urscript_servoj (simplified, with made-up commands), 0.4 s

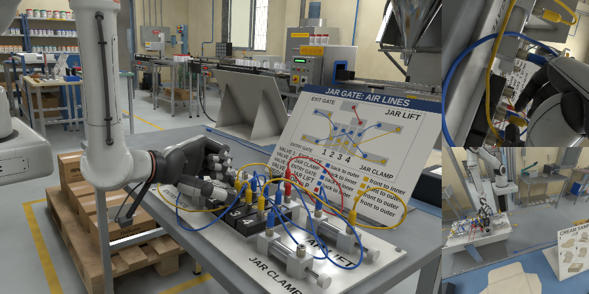R joints 58 46 133 -27 -92 -48, 497 -341 77, 70 -64 -32, 69 72 6, 12, tips 25 44 155, 25 91 156, 9 63 104, -14 57 94, -31 56 84. Torso joints 582. Base. Camera -2 -849 390, 63 72 -29, 76 -65 2
servoj([1.0202, 0.8103, 2.3241, -0.4648, -1.6015, -0.8387])
rq_move(233)
set_thumb([0.025, 0.044, 0.155])
set_index([0.025, 0.091, 0.156])
set_middle([0.009, 0.063, 0.104])
set_ring([-0.014, 0.057, 0.094])
set_little([-0.031, 0.056, 0.084])
set_torso([0.582])
set_base([0.000, 0.000, 0.0000])

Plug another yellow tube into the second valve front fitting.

servoj([1.0114, 0.6905, 2.3260, -0.6216, -1.3788, -0.7624])
rq_move(255)
set_thumb([0.026, 0.059, 0.149])
set_index([0.027, 0.078, 0.151])
set_middle([0.009, 0.062, 0.098])
set_ring([-0.014, 0.057, 0.088])
set_little([-0.029, 0.057, 0.079])
set_base([0.000, 0.000, 0.0002])
